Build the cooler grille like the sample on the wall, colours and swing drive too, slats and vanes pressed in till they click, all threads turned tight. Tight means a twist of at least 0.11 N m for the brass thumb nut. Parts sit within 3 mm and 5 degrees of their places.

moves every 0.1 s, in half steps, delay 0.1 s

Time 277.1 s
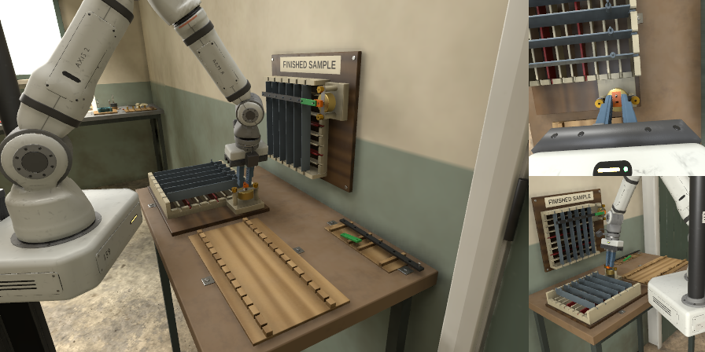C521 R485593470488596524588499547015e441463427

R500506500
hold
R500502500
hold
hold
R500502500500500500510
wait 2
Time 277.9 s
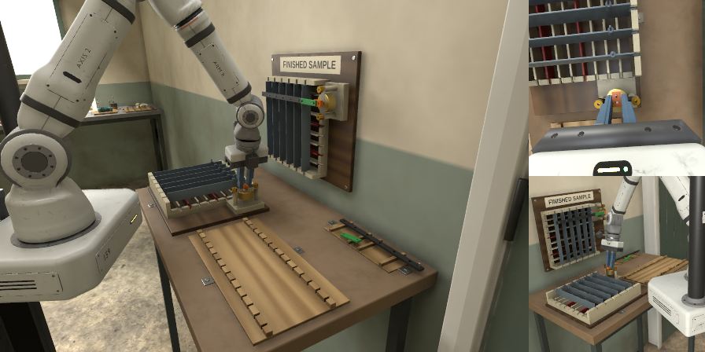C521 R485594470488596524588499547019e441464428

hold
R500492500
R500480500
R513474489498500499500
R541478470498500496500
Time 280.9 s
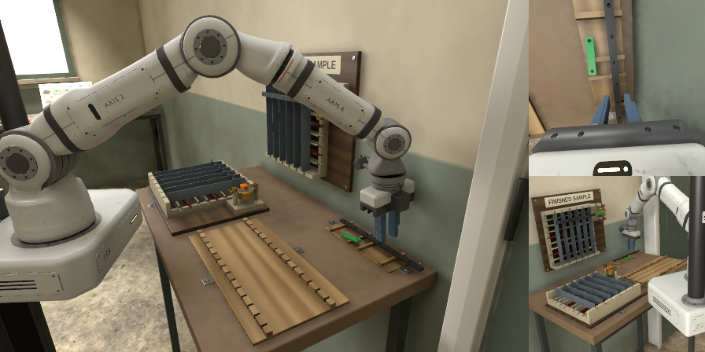C521 R569603410511599506588487547025e480500403

hold
R500508500
R502520501
R503530502
R502530504
R501524503
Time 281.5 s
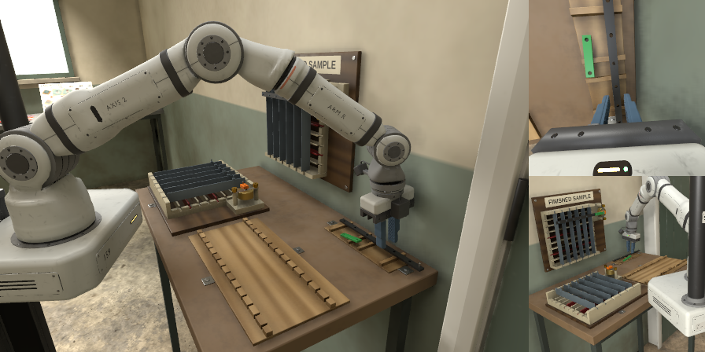C521 R569608410511599506588487547025e481502403

R502514501
R501508498
R500504500
hold
R500500500
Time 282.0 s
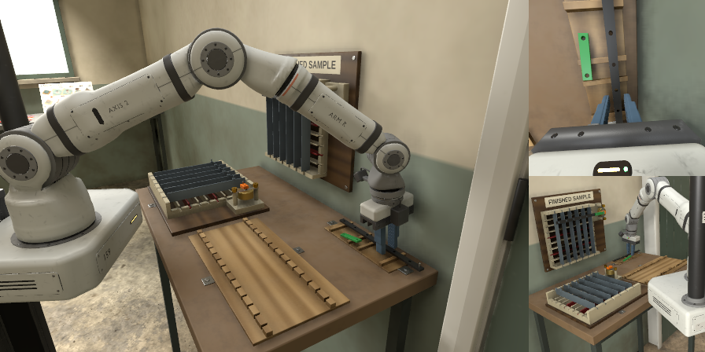C521 R570611410512599506588487546025e482505403

hold
hold
R500498500502500501475
hold
R500500500500500500500
hold
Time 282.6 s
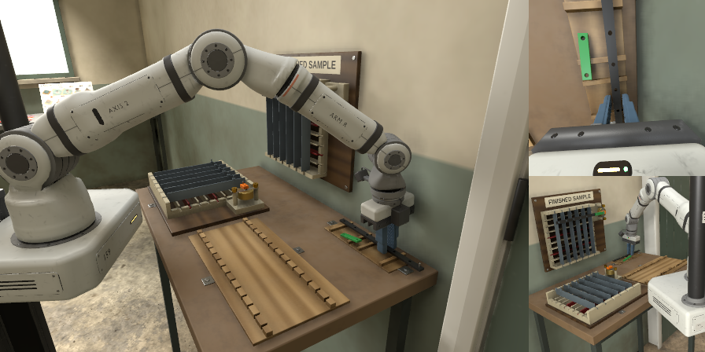C521 R570611410511599506588487546015e482505403

hold
hold
R498498499
R498488499
R498472499
R493444496
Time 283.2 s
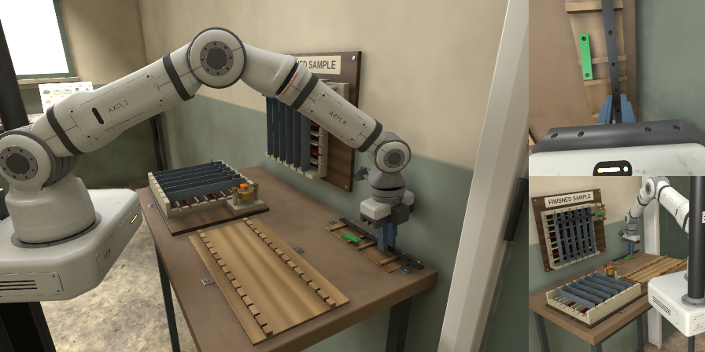C521 R570609410511599506588487546013e482505403

R485422494
R474408501
R461412512
R444436537
R430464556
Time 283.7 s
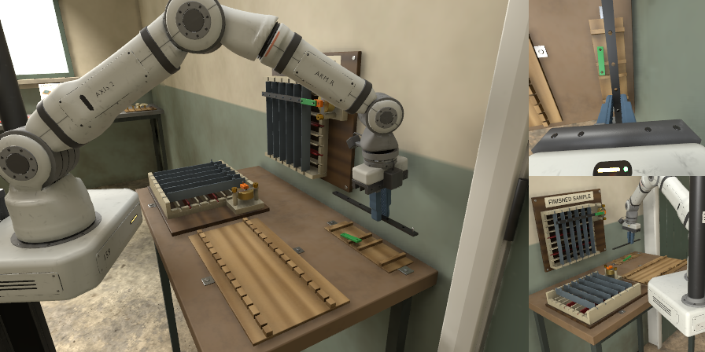C521 R563589411512599506588487546013e474490403

R422486570
R423496573
R423500573
R422500575
R422498575
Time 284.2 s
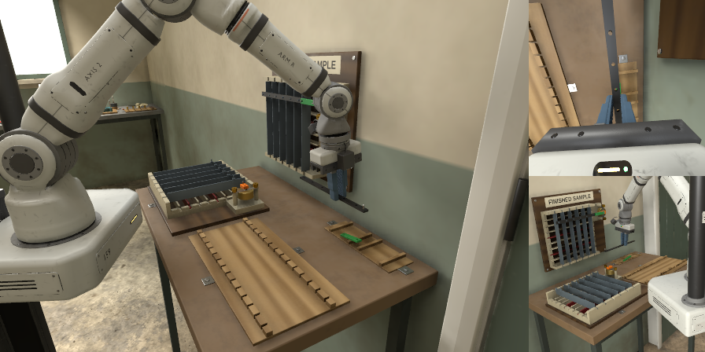C521 R543586430512599506588487546013e461475412

R423498573
R423500573
R421500572
R422498575
R423498573
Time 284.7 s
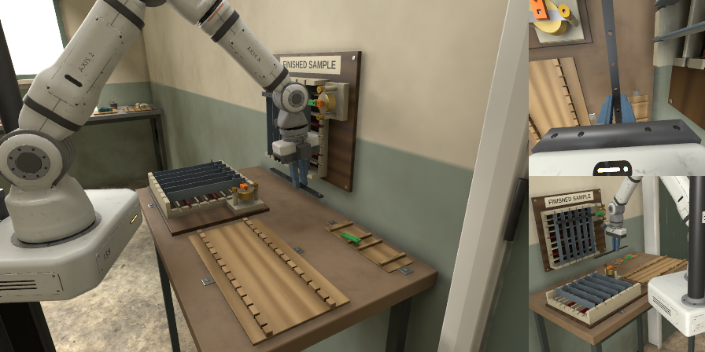C521 R520586452512599506588487546013e447466422

R423500573
R423500573
R422500575500498500500
R420500574
R423498573
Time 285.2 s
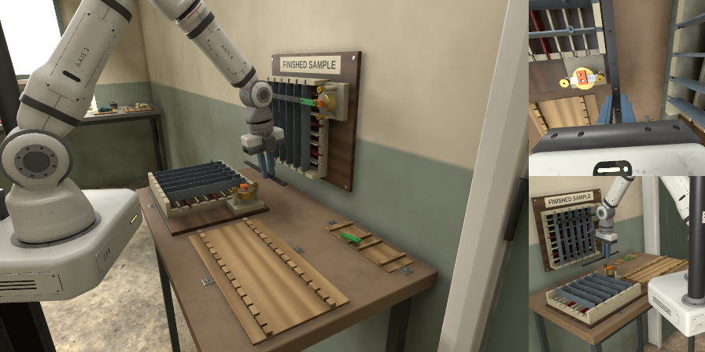C521 R501586471512599506587487547013e438463429

R423498573
R423500573
R423500573
R423500573
R426500568
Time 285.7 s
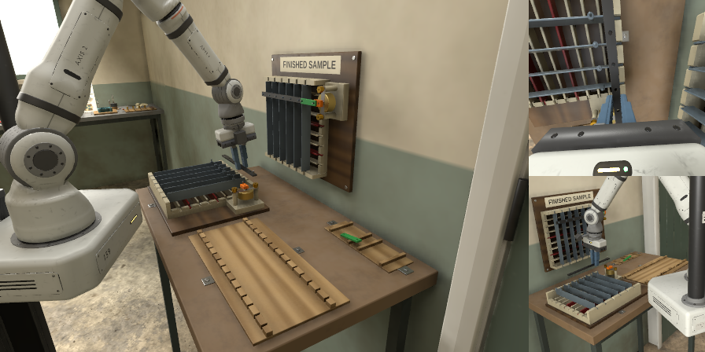C521 R480586491512599506587487547013e428461438

R439504557
R455510541
R475514523
R489516510
R498512503
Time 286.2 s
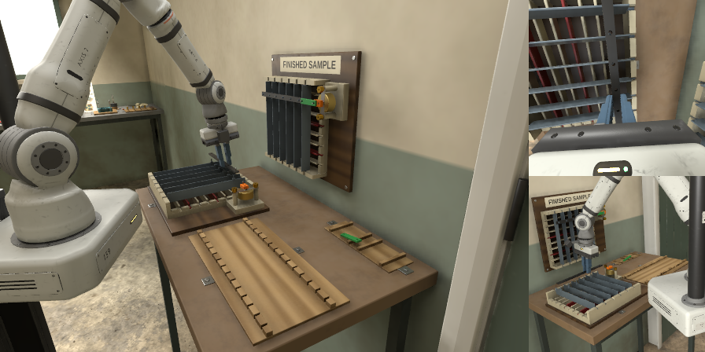C521 R467588502512599506587487547013e423462445

R500506500
hold
R501500498
hold
hold
R500504500
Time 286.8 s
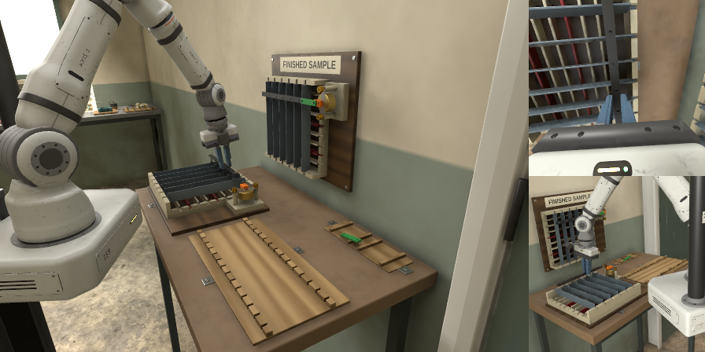C521 R467589502511599506587487547013e424463446

R500508500501498503500
R500512500
R500514500
R500514500
R500514500
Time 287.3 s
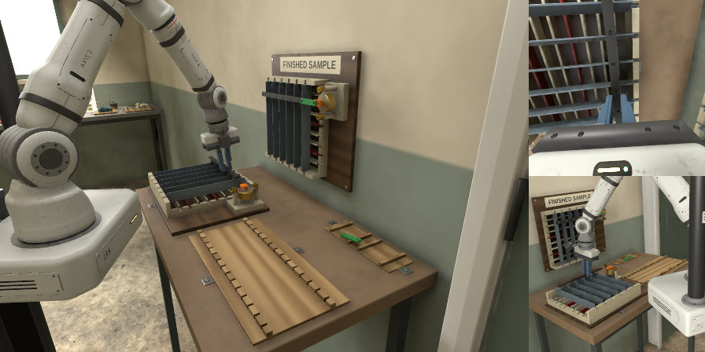C521 R468592502510599507587488548013e425464447

R500510500
R500508500
hold
hold
hold
R498502499500500500515
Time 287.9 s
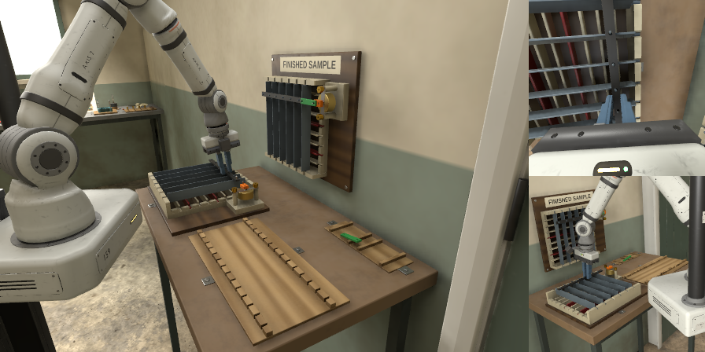C521 R468594502510599506587488548013e426465448

hold
hold
hold
R500498500
hold
R500492500
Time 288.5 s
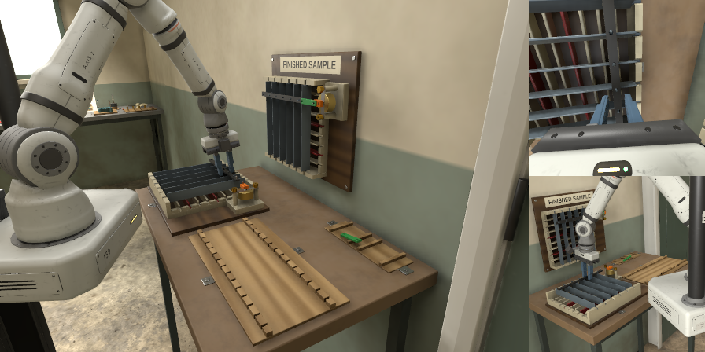C521 R467594502510599506587488548028e426465448

R500482500
R510470492
R525464473498502499500
R544472452497502498500
R562486434495502497500
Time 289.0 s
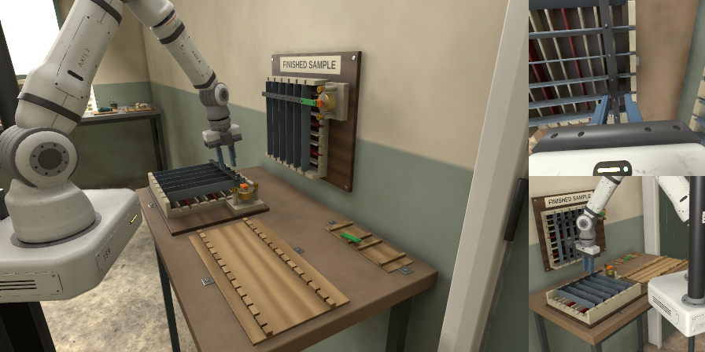C521 R471588498511599506587488547028e425463444

R571496423494502499500
R573500420492502498500
R572500421492502498500
R572500424492502498500
R573500422493502496500
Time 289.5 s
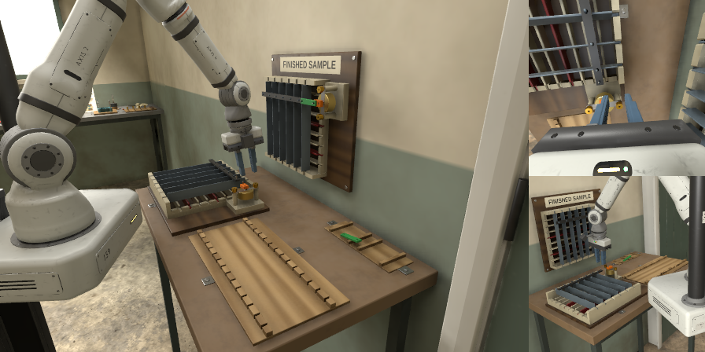C521 R490587478512599500588489546028e432462436

R572500421495502497500
R572500421494502499500
R573500422492504498500
R573500422493504496500
R572498421493502496500
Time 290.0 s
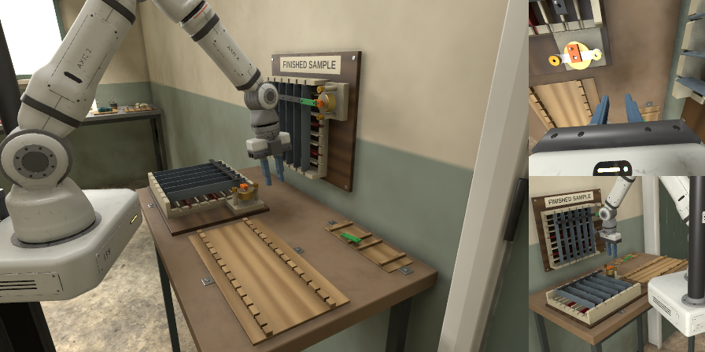C521 R509587457514599494589490545028e441464428

R572498421492502498500
R572500421492502498500
R573500422493502496500
R572498421493502496500
R571504426492502498500
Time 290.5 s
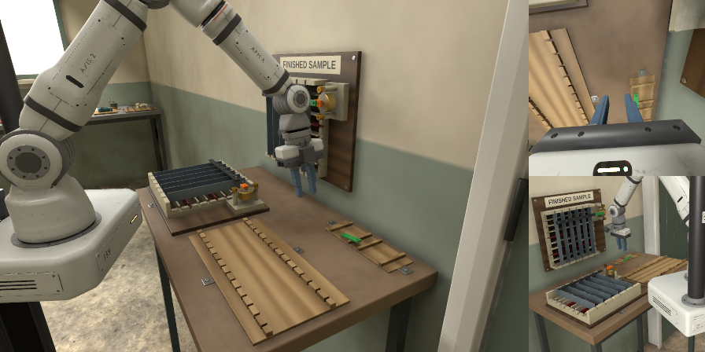C521 R529587435516598488589491544028e451468421

R573514434492502498500
R568530452
R558546476
R546554497
R533552510
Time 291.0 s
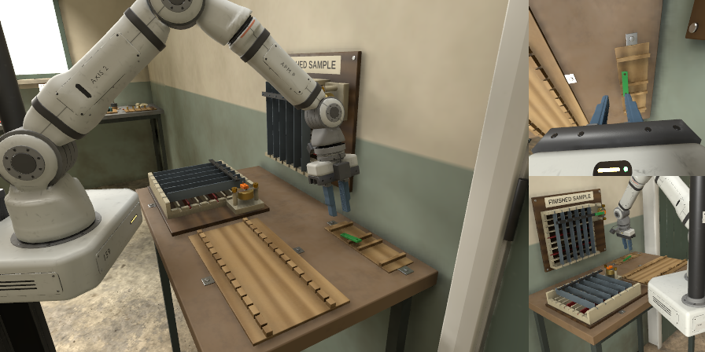C521 R547596422516597483590492543028e466481416

R522538513
R513524510
R507512504
R502506501
R502502501
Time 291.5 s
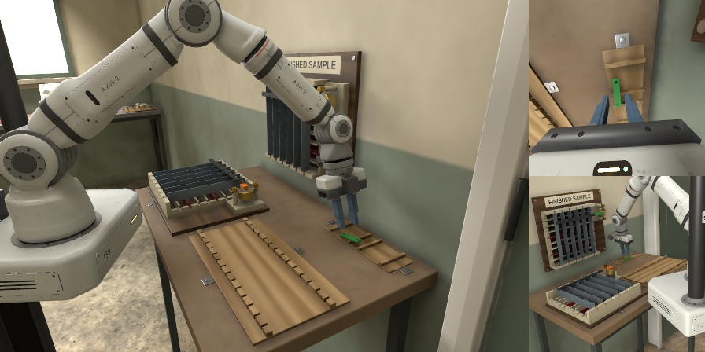C521 R551603424517597483590492543028e470487418

hold
hold
hold
R501508498496502502500
R502518497493504505500
R505526496494502503500
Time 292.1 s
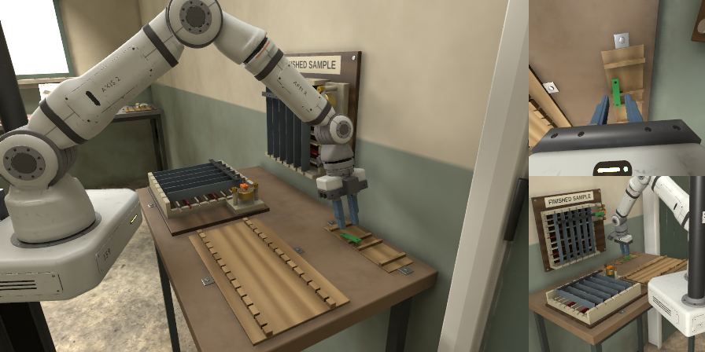C521 R551604424516597482590493543028e470488418

R503528495
R503522495
R502516497
R501508498
R499504497
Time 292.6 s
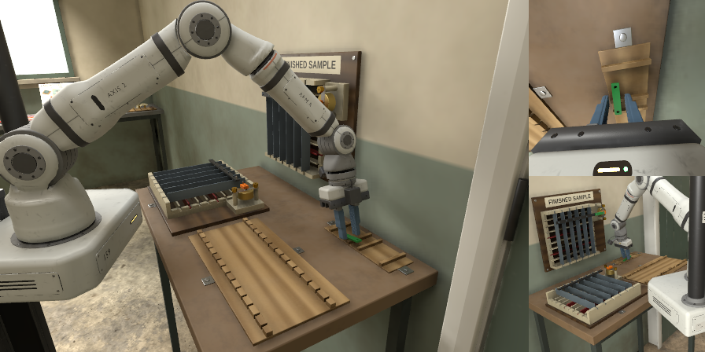C521 R552610423514597479591495542028e474492419

hold
R500500500
hold
hold
R500500500500500500472
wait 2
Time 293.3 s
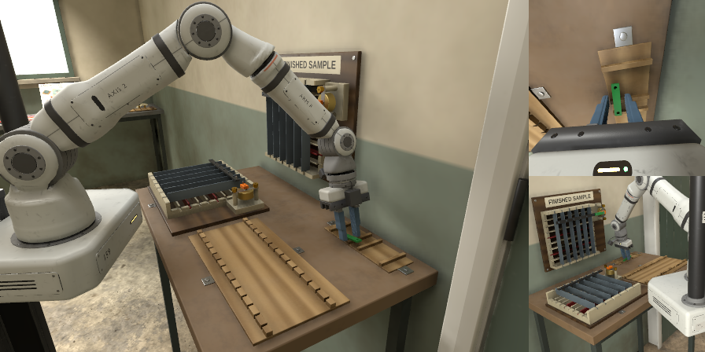C521 R552611423515597479591495542028e474493419

hold
hold
hold
R500498500
R498486499
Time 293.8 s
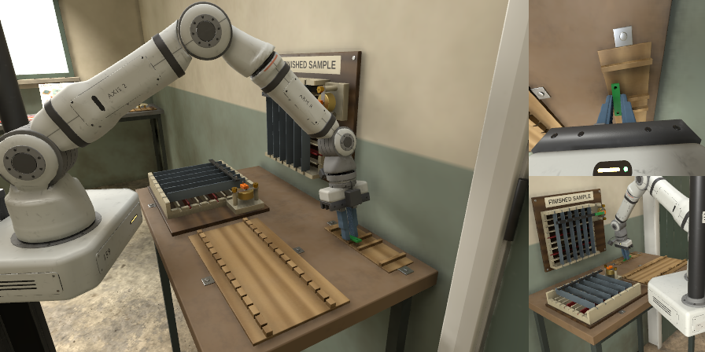C521 R552611423515597479591495542013e474493419

R495472497
R480450491
R464430481
R454414475
R448412479
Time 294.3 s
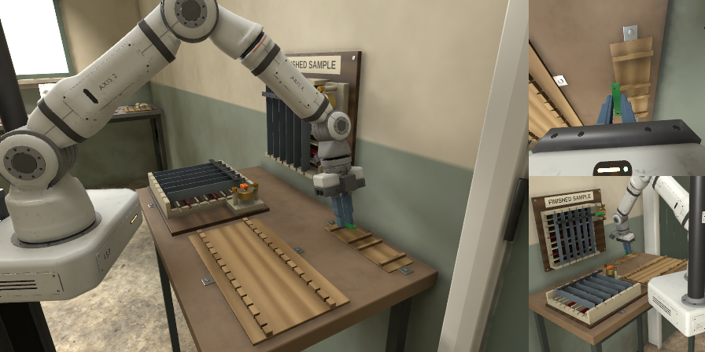C521 R547598420515597480590495542013e468484417

R437422500502500504500
R427440526506498506500
R422466554509498508500
R423488573511498509500
R425498581511498509500
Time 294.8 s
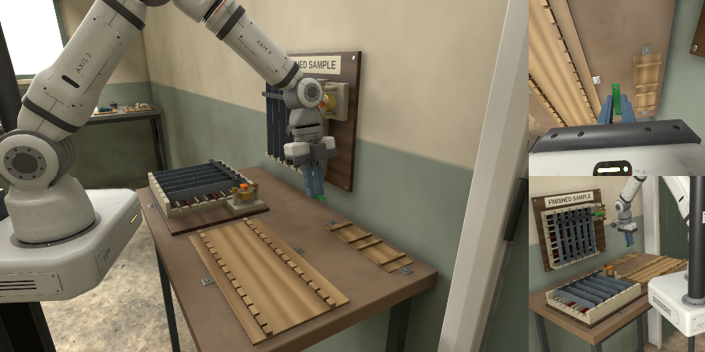C521 R529583426512598485590496543013e452468415

R424500583512498507500
R422500582514498508500
R424500583513498510500
R425502584513498510500
R424502583511498509500
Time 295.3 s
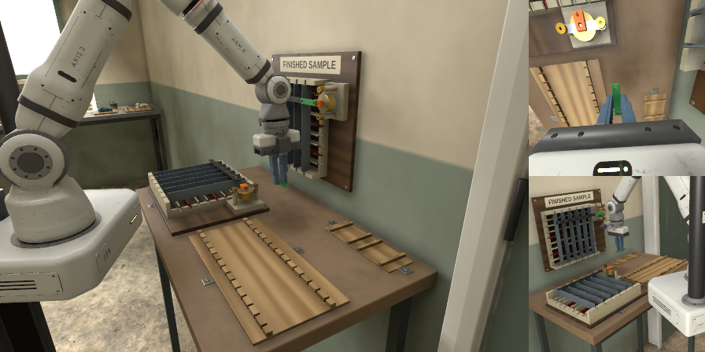C521 R506583451504600497589498545013e440462423

R425500581512498507500
R425500581514498508500
R425500581513498510500
R427500580511498509500
R440504567510500506500
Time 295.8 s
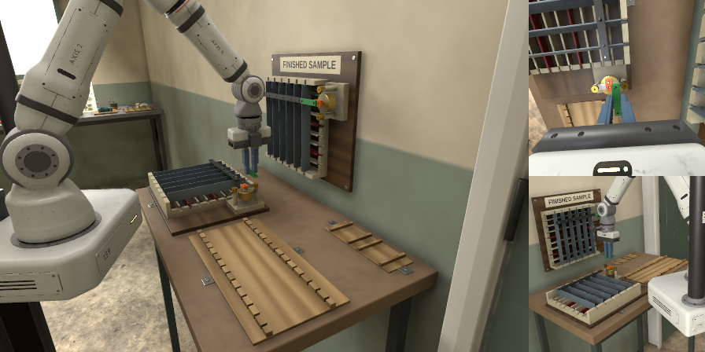C521 R486583473497600507589500546013e432459429

R456510548509500505500
R477514528
R490516513
R498512503
R500508500
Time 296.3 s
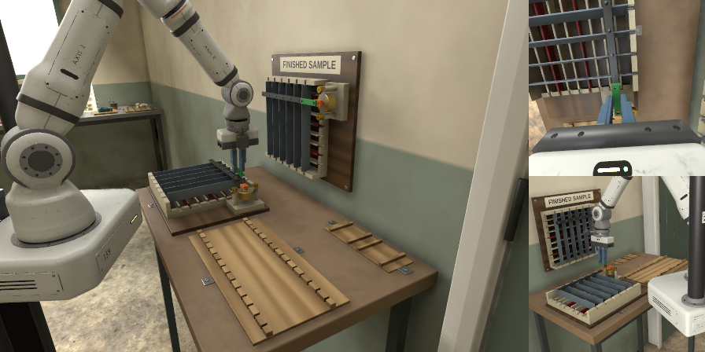C521 R480586480495599510589500546013e432460432

hold
hold
hold
R501504494501500498500
R503510490502500497500
R503510490502500497500
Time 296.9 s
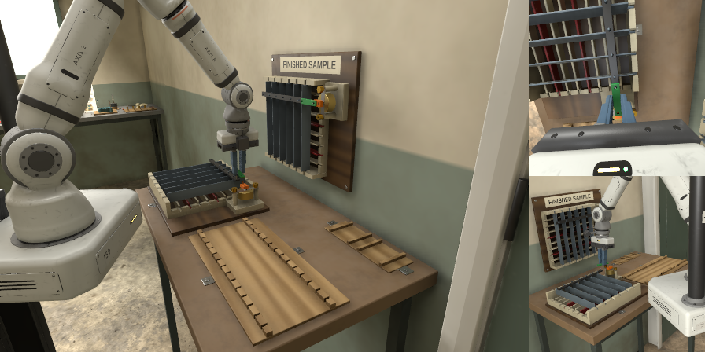C521 R480587480495599511589499546013e432461433

R503508495501502498500
R501508498
R500508500
R500506500
R500506500
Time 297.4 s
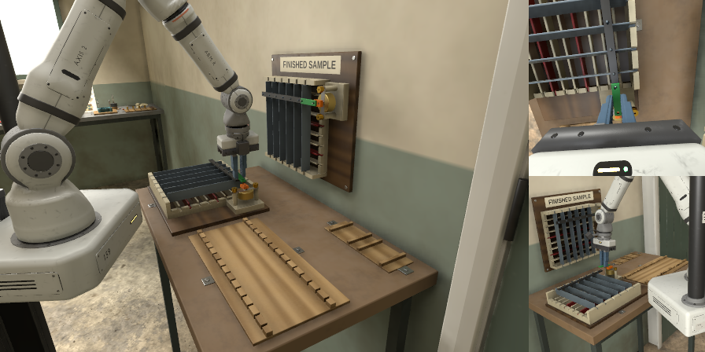C521 R481589478497599512589498545013e433461433

R499504497498498499500
R499504497
R500504500495500497500
R500508500490500494500
R500508500488500493500
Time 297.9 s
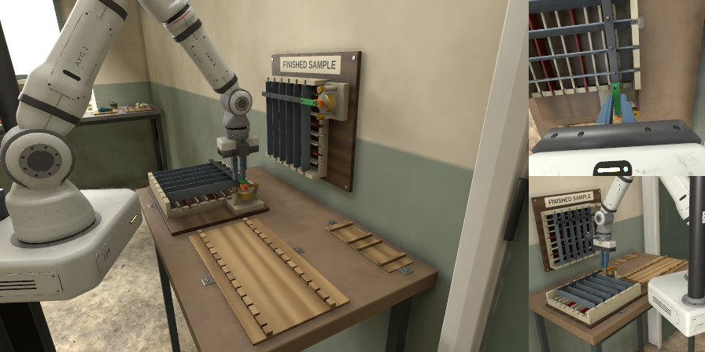C521 R481591478498599510589497546013e434462434

R500506500490500494500
R500504500493500496500
R500502500495500497500
hold
hold
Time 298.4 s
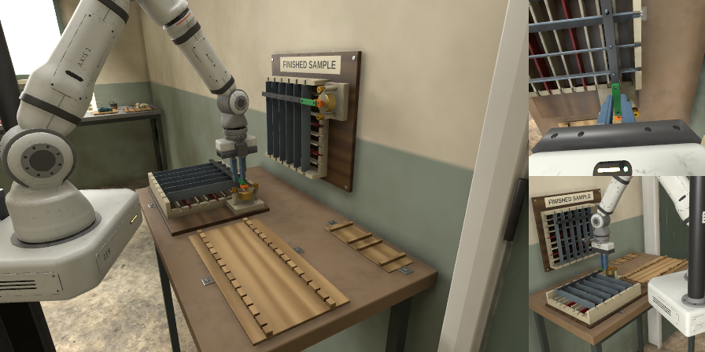C521 R481592478502600501589497546013e433463437

hold
R500500500500500500517
hold
hold
hold
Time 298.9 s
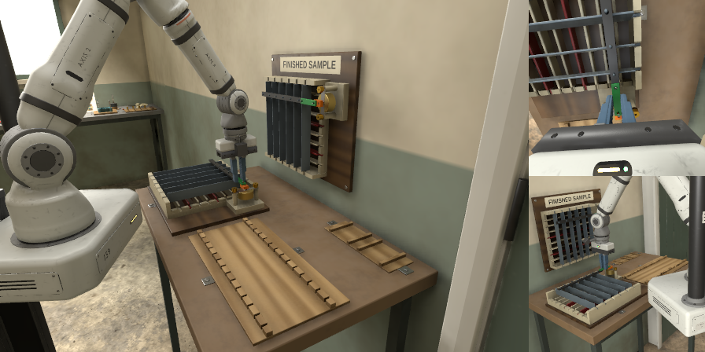C521 R481592478503600501589497546016e433463437

hold
hold
R500494500
R500482500
R500460500
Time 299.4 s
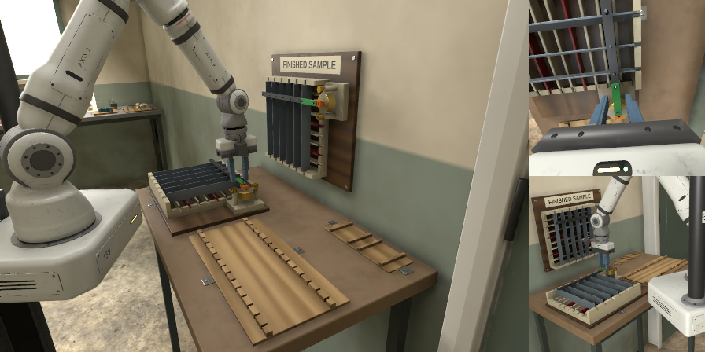C521 R481592478503600501589497546030e433463437

R501436498
R495418493
R484410484500504500500
R474418473499514502500
R464434463499524502500
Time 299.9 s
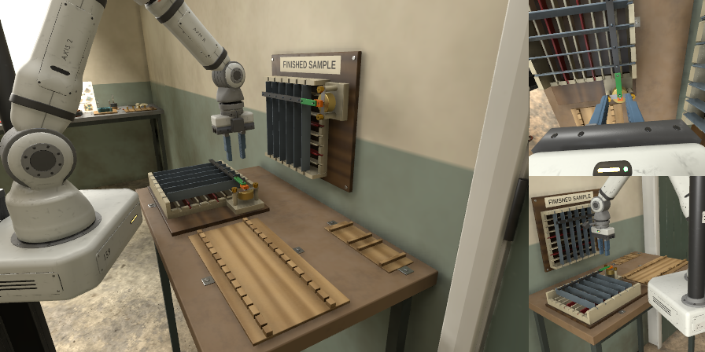C521 R479572476503600501590497544030e424455428

R457448454501532503500
R450454447501536503500
R445458444499536502500
R445462444499534502500
R452466451499530502500
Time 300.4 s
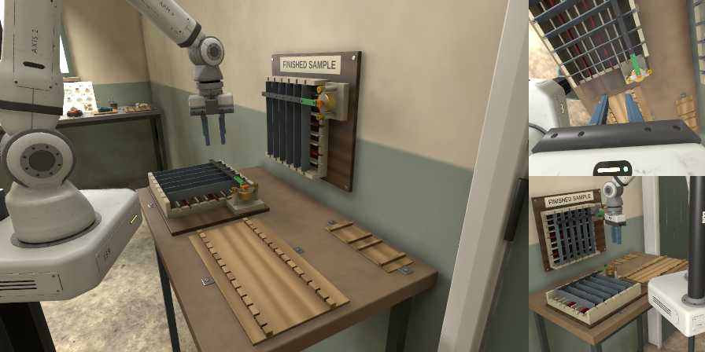C521 R464558461502600501599498512030e404447411

R464474463499524502500
R476482474499516502500
R486490485499510502500
R493494491
R498496496499502502500
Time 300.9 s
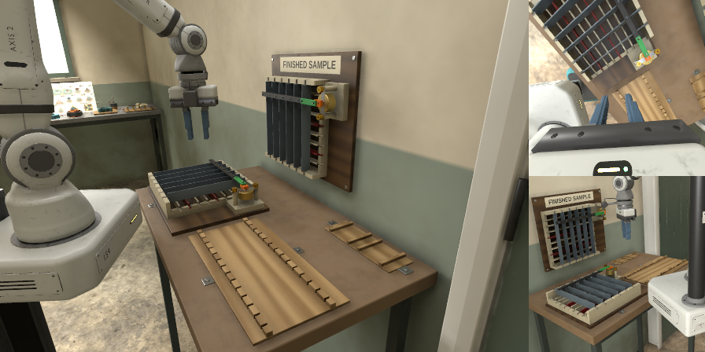C521 R458553455501600500600499498030e396446404

R498498499
hold
hold
hold
hold
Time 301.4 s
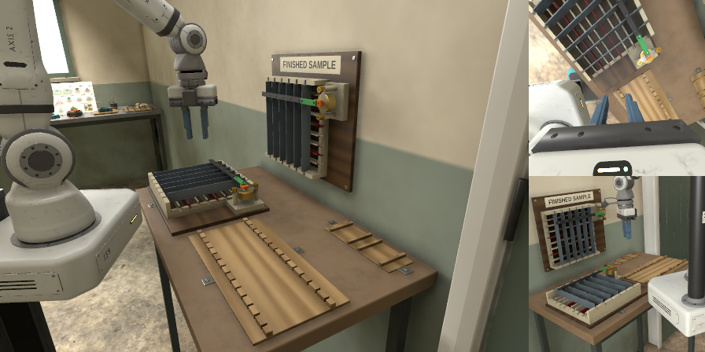C521 R458553455500600500600500498030e396446404

hold
hold
hold
hold
hold
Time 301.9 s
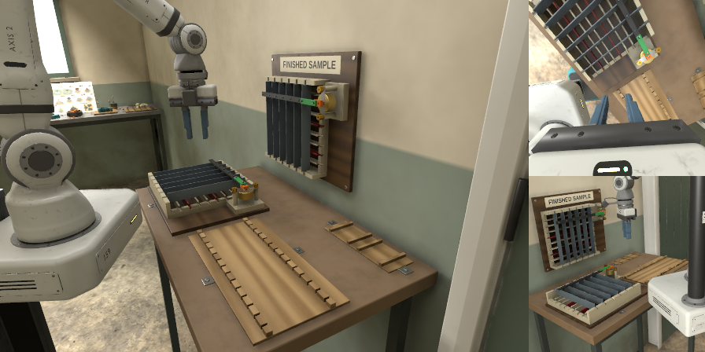C521 R458553455500600500600500498030e396446404

done
